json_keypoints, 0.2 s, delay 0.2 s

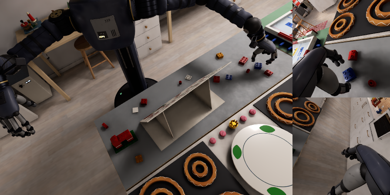R 610 -226 334, 0 0 -100, 97 25 0, 96, tips 15 -12 123, 21 106 124, 4 106 125, -13 107 122, -28 104 102. L 254 799 52, 0 0 -100, -40 -92 0, 52, tips 15 -13 124, 24 -80 125, 6 -80 125, -10 -41 66, -22 -39 59. Base. Camera 893 267 796, -55 -12 -83, 4 98 -17
{"right": {"points": [609.9, -226.0, 454.5, 553.6, -241.0, 334.6, 665.8, -211.6, 334.4], "thumb": [15.0, -12.0, 123.1], "index": [21.1, 105.6, 124.2], "middle": [4.0, 106.3, 125.3], "ring": [-12.5, 106.7, 121.6], "little": [-28.2, 104.4, 102.2]}, "left": {"points": [254.3, 798.6, 172.3, 240.1, 765.9, 52.2, 268.8, 831.6, 52.3], "thumb": [14.6, -13.4, 124.4], "index": [23.7, -80.0, 125.0], "middle": [6.5, -80.3, 125.3], "ring": [-9.8, -40.6, 65.6], "little": [-21.5, -39.4, 59.4]}, "base": [0.0, 0.0, 0.000]}

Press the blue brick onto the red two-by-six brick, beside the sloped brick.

{"right": {"points": [610.0, -225.9, 454.5, 553.7, -241.0, 334.6, 665.9, -211.5, 334.3]}, "left": {"points": [254.1, 798.8, 148.9, 242.5, 771.3, 28.8, 266.1, 826.7, 28.9], "thumb": [14.7, -19.6, 124.4], "index": [23.6, -74.0, 125.1], "middle": [6.4, -73.4, 125.3], "ring": [-9.8, -40.6, 65.7], "little": [-21.2, -39.4, 58.8]}, "base": [0.1, 0.0, 0.000]}
